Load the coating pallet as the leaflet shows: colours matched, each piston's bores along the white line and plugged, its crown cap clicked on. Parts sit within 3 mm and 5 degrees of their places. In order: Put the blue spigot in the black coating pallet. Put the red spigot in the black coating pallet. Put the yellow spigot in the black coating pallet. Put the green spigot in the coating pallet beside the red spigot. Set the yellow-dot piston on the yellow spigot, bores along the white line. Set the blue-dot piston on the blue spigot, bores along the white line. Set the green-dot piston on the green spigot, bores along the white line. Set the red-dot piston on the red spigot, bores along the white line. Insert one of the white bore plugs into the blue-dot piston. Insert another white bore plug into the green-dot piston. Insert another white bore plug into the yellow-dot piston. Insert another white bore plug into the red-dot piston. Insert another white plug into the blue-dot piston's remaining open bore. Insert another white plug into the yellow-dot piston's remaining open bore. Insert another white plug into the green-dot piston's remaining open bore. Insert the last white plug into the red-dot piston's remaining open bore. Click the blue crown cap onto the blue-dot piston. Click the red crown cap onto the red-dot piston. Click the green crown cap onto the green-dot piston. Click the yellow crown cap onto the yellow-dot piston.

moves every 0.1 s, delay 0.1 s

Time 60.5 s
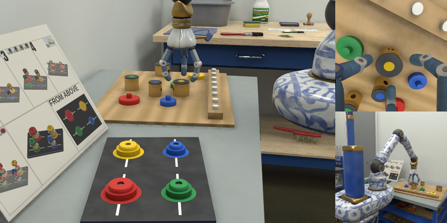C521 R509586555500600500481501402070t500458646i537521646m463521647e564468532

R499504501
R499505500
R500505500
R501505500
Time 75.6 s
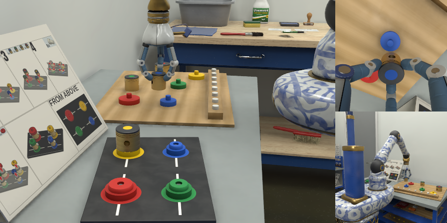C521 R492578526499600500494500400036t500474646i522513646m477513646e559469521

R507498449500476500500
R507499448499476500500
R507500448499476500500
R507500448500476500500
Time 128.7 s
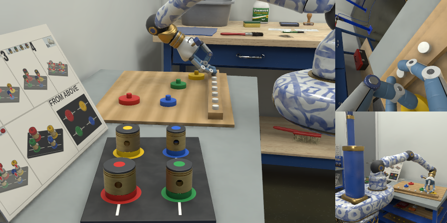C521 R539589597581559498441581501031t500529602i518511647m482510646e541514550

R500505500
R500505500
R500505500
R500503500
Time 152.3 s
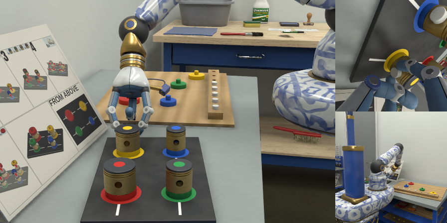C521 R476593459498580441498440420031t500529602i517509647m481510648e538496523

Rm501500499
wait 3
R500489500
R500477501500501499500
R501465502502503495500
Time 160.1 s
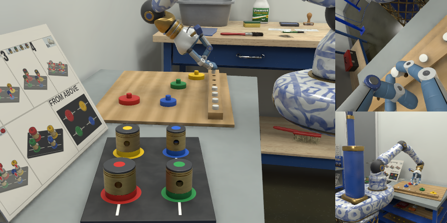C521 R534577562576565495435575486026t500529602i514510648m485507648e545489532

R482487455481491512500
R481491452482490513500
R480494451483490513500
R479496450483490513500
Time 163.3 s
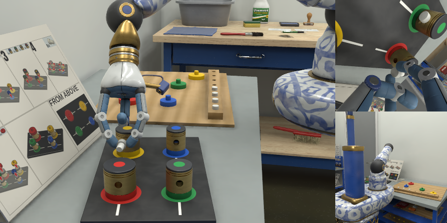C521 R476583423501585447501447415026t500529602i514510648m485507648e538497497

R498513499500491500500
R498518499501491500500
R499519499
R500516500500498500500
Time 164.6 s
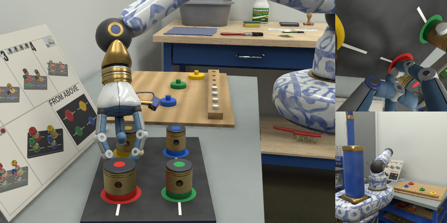C521 R476592421509585447513447416026t500529602i514510648m485507648e534508494

R500501496496500500500
R500500496496500500500
R500501496497500500500
R500501496497500500500
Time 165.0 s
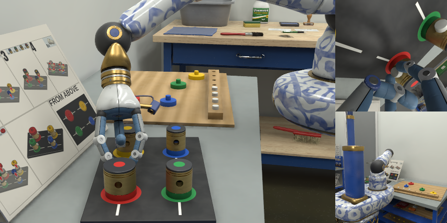C521 R476593419510582443513443419026t500529602i514510648m485507648e533510495

R501500496
R500500495
hold
hold
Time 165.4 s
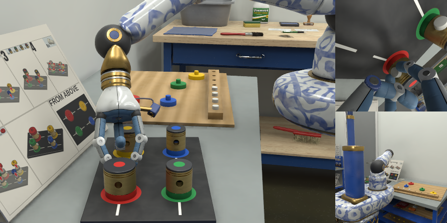C521 R476593417510581442513441420026t500529602i514510648m485507647e533511495

hold
hold
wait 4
Ri502501500m496502500
Ri504502500
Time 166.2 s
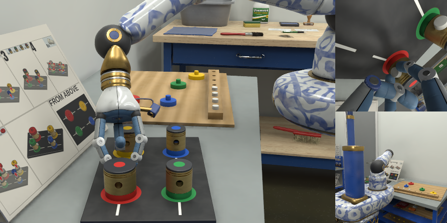C521 R476593417510581442513441420026t500529602i514510648m485507647e533511495

Ri504503500
Rm497502500
Ri501500499m499502499
Ri500498499m501502500
Ri500498499m501501500
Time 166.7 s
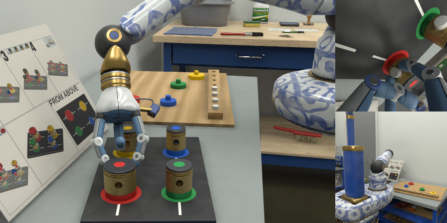C521 R476593417510581442513441420032t500529602i518512648m481509647e533511495

Ri500499499
hold
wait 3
R501488500
R501474501501501499500
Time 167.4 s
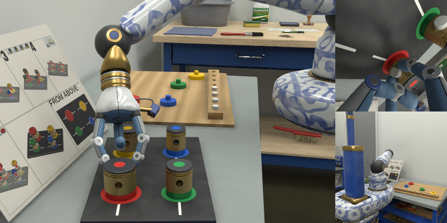C521 R476593417510581442513441420031t500529602i518510647m481510647e533511495

R501459502502503495500
R502452505504506490500
R505450514507509486500
R510455523509512482500
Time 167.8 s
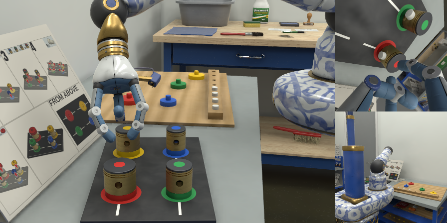C521 R476575419513582444502444417031t500529602i518510647m482510647e535504494

R515464532511513480500
R518474540512514479500
R520482545512514480500
R521487549513513481500
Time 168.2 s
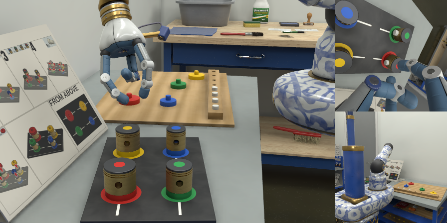C521 R483562433526584453472460413031t500529602i518510647m482510647e539495497

R522492549513513481500
R523495550514513482500
R523497551514512483500
R524498552514512484500
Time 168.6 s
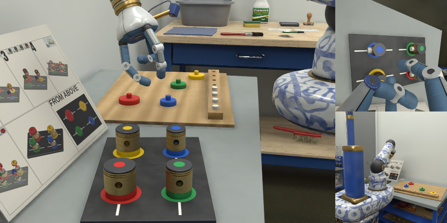C521 R493558454539584462448486416031t500529602i518510647m482510647e542487504

R523501553514511484500
R524502554515511485500
R524503553516511486500
R524504553516511486500
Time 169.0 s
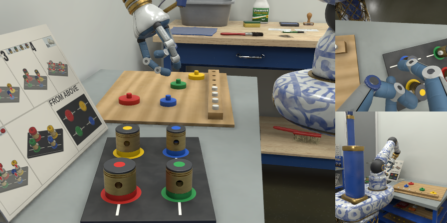C521 R502559476550581471434514426031t500529602i518510647m482510647e546482511

R524506553515510486500
R524508554515510487500
R524508554516510488500
R524509553517509489500
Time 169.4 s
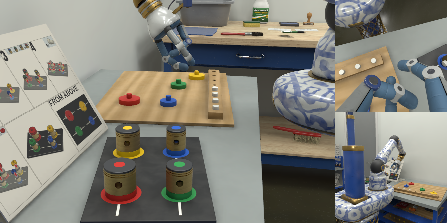C521 R513561499561577479429540443031t500529602i518510647m482510647e548479516

R525511554517509489500
R525513554516509489500
R524516554516508489500
R524518553517507490500
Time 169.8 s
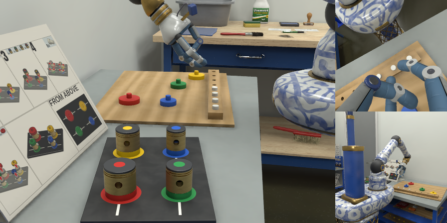C521 R523566521569571486430562464031t500529602i518510647m482510647e549479521

R524522552517507491500
R523526550516507492500
R520531545515506492500
R517535538514505493500
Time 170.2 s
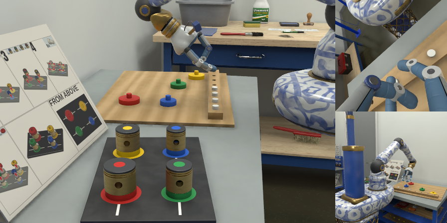C521 R533575542577563493436576487031t500529602i518510647m482510647e546484526

R512533524511503495500
R506528513508502497500
R502517505
hold
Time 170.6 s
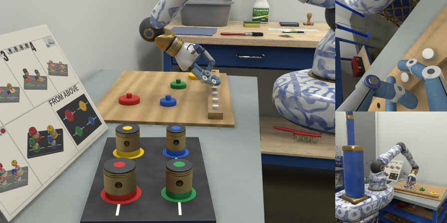C521 R537588551581558498442581501031t500529602i518510647m482510647e540494529

hold
hold
hold
R498500500
R496501501
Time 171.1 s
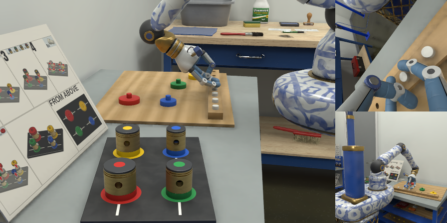C521 R537588552581559498441581501031t500529602i518510647m482510647e540495529

R496502501
R496503501
R498504501500500501500
R499505500
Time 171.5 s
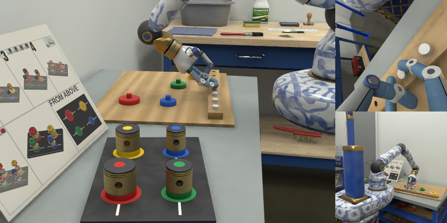C521 R535589552581559498441581501031t500529602i518510647m482510647e539497529

R500505500
R500505500
R500505500
R500504500
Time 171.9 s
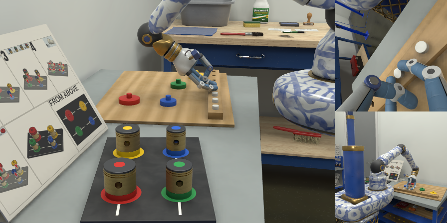C521 R535591552581559498441581501031t500529602i518510647m482510647e539498530

R500503500
hold
Rm500501499
Ri500501500m501502499
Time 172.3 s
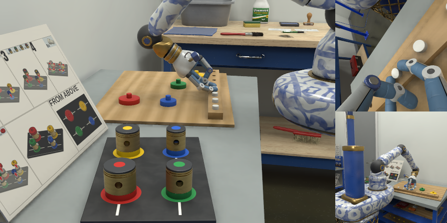C521 R535592552581559498441581501031t500529602i518510646m482510646e538499530

Ri496499501m506499500
Rm505500501
Ri495500501
Ri494500500m504499501
Ri493499499m505499500
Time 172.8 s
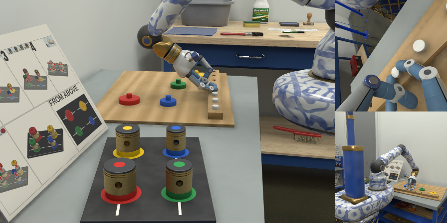C521 R535592552580559498441581501027t500529602i515509648m485509647e538499530

Ri492499497m506498499
Ri493499497m507498497
Ri495500497m506499497
Ri496501498
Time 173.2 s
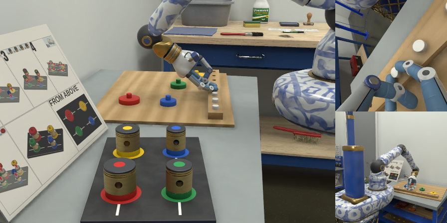C521 R535592552580559498441580501026t500529602i514508648m485508648e538499530

Ri496501498m506501498
hold
hold
R500499500
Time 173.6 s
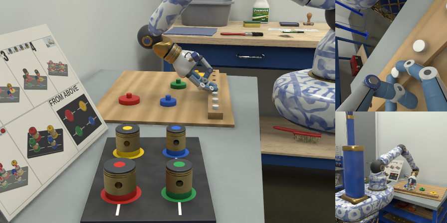C521 R535592552581559498441581501026t500529602i515509647m485509648e538499530

R500498500
R500497500
R500495500
R500492500
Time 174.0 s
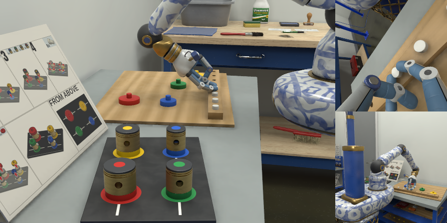C521 R535592552580559498441580501027t500529602i515510647m485509648e538499530

R500491500
R500490500
R500488499501500500500
R499478494507502503500
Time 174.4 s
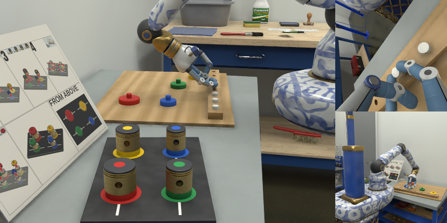C521 R535588552580559498441580502027t500529602i515510647m486509648e540496529

R497470486513505507500
R494471474518508511500
R492479465521510512500
R489487458522511513500
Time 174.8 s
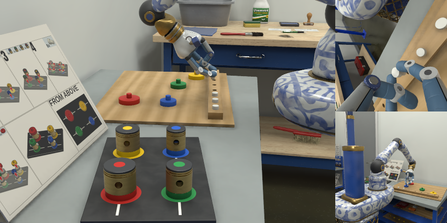C521 R533577545573568505433571522027t500529602i515510647m486509648e545485522

R488491454520512514500
R488493453519512514500
R488495452518512514500
R488497452517512514500
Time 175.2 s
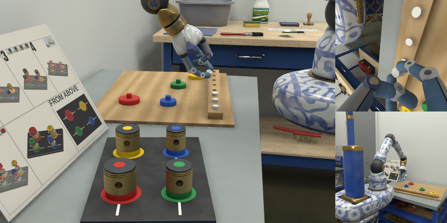C521 R527574526560579515427545552027t500529602i515510647m486509648e552475507

R487497451516512515500
R487498450515512515500e514495465
R488499450514512515500
R487500449513512515500
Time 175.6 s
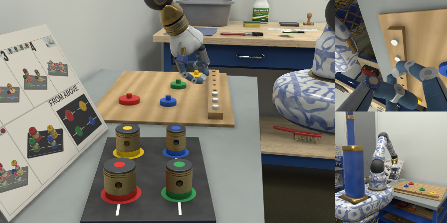C521 R522573505546585525432516571027t500529602i515510647m486509648e558472493

R487500449513512515500
R487501449512512516500
R487502448511512516500
R487502449510512516500
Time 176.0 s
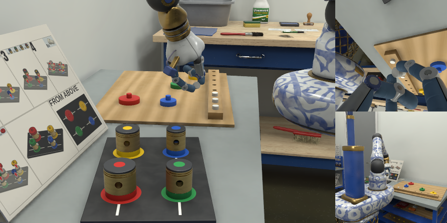C521 R516574484532588534445488583027t500529602i515510647m486509648e562473479

R486503449510512516500
R486504448510511517500
R486505447509511517500
R487506448508511517500
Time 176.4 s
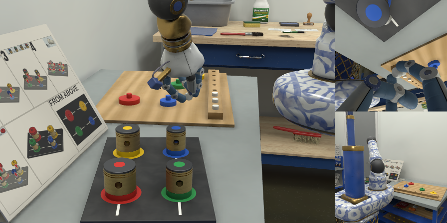C521 R510575462518588543465465587027t500529602i515510647m486509648e564481465

R486507448507511517500
R487509451506510516500
R489512457505509514500
R492514468504507511500
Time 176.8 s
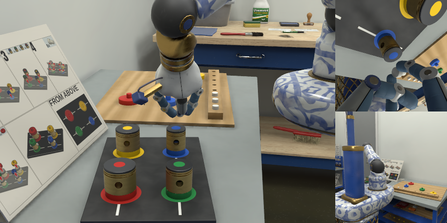C521 R504578441505586550489451586027t500529602i515510647m486509648e565495452

R494514480503504508500
R497509491501502505500
hold
hold
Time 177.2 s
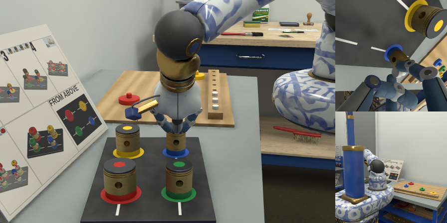C521 R502583433500585553499447585027t500529602i515510647m486509648e565506446

R499500501
hold
R500505500500499500500
R501510500499498500500
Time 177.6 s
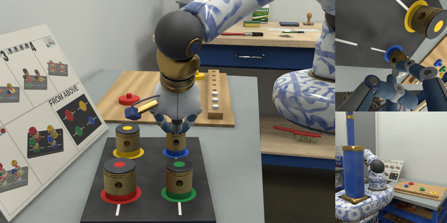C521 R502583433500585553499447585027t500529602i515510647m486509648e565506446

R502516500499498500500
R501519500
R501518499
R500514500
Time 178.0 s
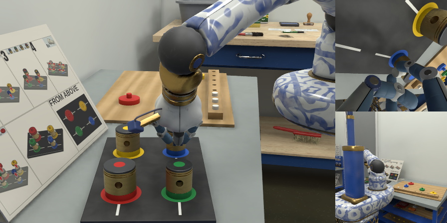C521 R502590433499585552497448585027t500529602i515510647m486509648e565508445

R500508500
hold
hold
hold
R500499501
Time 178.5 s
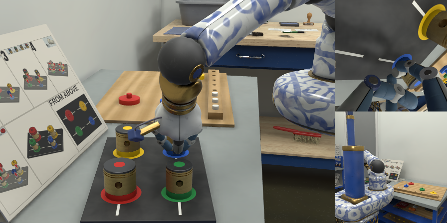C521 R502593433499585552497448585027t500529602i515510647m486509648e564510445

R501499503
R502499504
R501500504
R500500504502500500500
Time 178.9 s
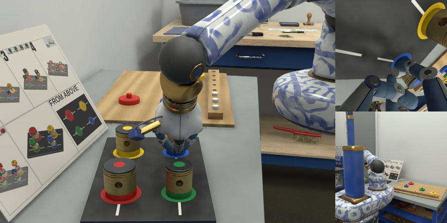C521 R503593434499585552497448585027t500529602i515510647m486509648e565509445

R500501504504500500500
R500501504504500500500
R500501504503500501500
R500501505503500500500
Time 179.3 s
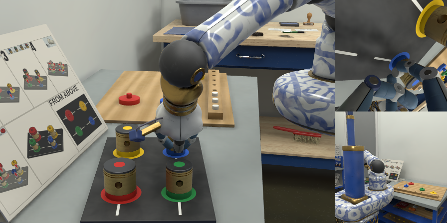C521 R503593435498583555497445583027t500529602i515510647m486509648e565510445

R500500506
R500500506
hold
hold
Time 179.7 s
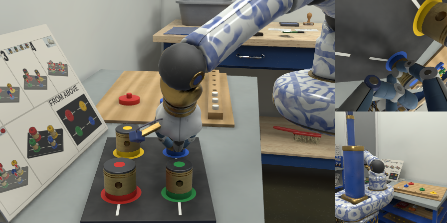C521 R503593438499582558497442582027t500529602i515510647m486509648e565510444

hold
hold
Ri502501500m498501500
Ri504502500m496502500
Ri504503500
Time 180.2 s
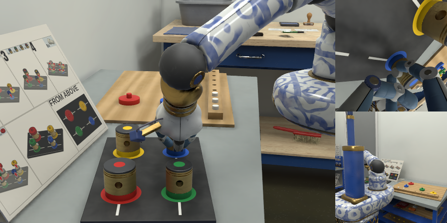C521 R503593438498582558497442582027t500529602i516510647m485509648e565510444

Ri502502500
Ri500500499
Rm500500499
Ri499499500
Ri500499500
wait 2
R500488500
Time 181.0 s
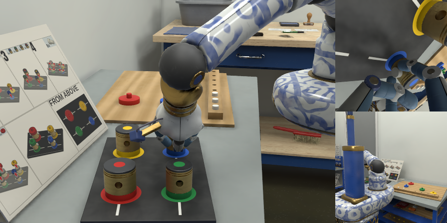C521 R503593438498582558497442582031t500529602i518511647m482511647e565510444

R500476501499499500500
R501464503496497495500
R502458507493495489500
R504459518490493484500
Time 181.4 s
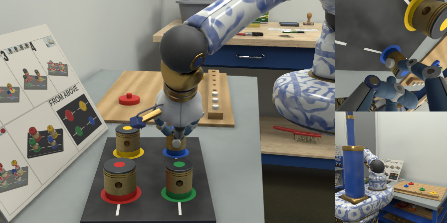C521 R503585438499583556494444583031t500529602i518511647m482511647e566504446

R508465528487491481500
R511474537485489480500
R512483542483489480500
R513489545483489481500
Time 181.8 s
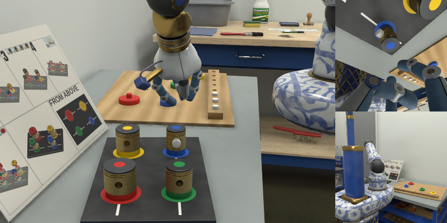C521 R506570448514590541471464589031t500529602i518510647m482511647e564486459

R514493548483489482500
R515497549482489483500
R515499550482490483500
R515500551482490485500
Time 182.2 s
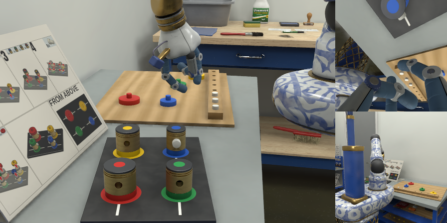C521 R512567467532592522451496587031t500529602i518510647m482511647e562475476

R515502551482490486500
R516504551482490487500
R515505551481491487500
R515507551481491488500
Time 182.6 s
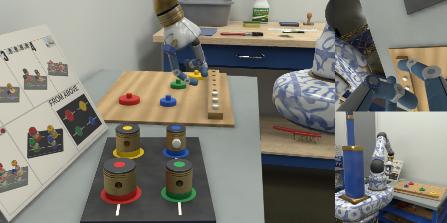C521 R519568488548588505441528576031t500529602i518510647m482511647e558471492

R516509552481492489500
R516511552481492490500
R516512551481492490500
R515516551481493491500
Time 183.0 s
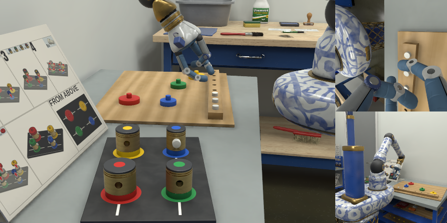C521 R526571509561578488440556557031t500529602i518510647m482511647e552474507

R515519549482494492500
R514524544483494493500
R512527537485495495500
R508527525489496496500
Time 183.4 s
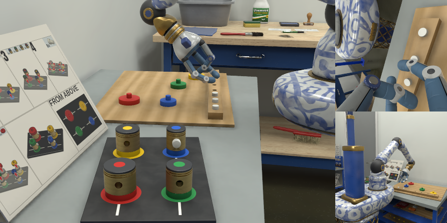C521 R533579529572565475443575533031t500529602i518510647m482511647e545485523

R504523513493497497500
R502514504497499499500
hold
hold
